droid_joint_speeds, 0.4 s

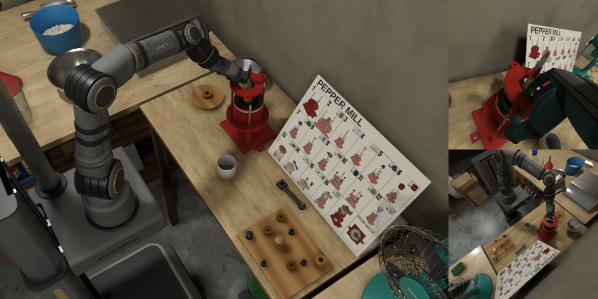R joints -46 8 -25 101 -37 52 106, 522 97 225, 28 20 -94, 51 -86 -3, 23, tips 14 15 91, 13 64 92, 5 38 52. Torso joints 571. Base. Camera -2 -683 1183, 31 49 -81, 84 -54 0

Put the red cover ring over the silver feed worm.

[0.01, 0.04, 0.00, 0.09, -0.03, -0.13, 0.05, 0.90, 0.000, 0.000, 0.000, 0.000, 0.000, 0.000, 0.000, 0.000, 0.000, 0.000, 0.000, 0.000, 0.000]
